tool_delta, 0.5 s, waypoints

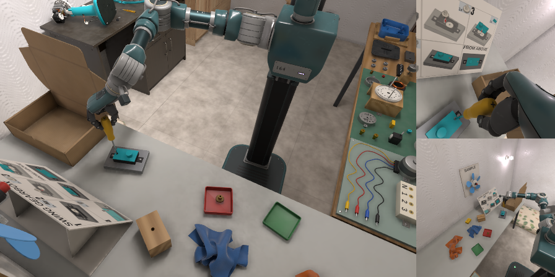R -308 656 606, -1 100 0, -97 -1 -24, 20, tips 11 27 124, 24 61 125, 6 63 125, -10 43 56, -22 42 51. Base. Camera 1645, 4 76 65, 100 -5 0

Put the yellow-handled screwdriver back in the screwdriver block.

R508499476501500471484t513520494i497488496m500491496r500500501l501499501 B500500500
